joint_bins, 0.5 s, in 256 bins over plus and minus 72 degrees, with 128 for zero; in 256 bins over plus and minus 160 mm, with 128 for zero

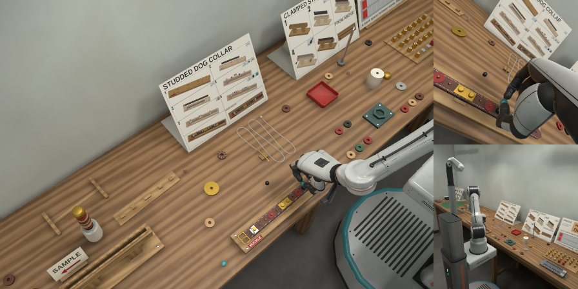R joints -64 23 111 -73 54 96, 430 460 67, 8 -1 -100, 100 -6 8, 2, tips 24 50 155, 26 81 157, 9 64 89, -15 61 80, -31 59 73. Torso joints 513. Base. Camera 147 1127 1361, 40 -36 -85, -67 -74 0

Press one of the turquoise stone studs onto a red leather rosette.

127 131 128 125 126 132 0 128 128 128 128 128 128 128 128 128 128 128 128 128 128 128 128 128 128 128
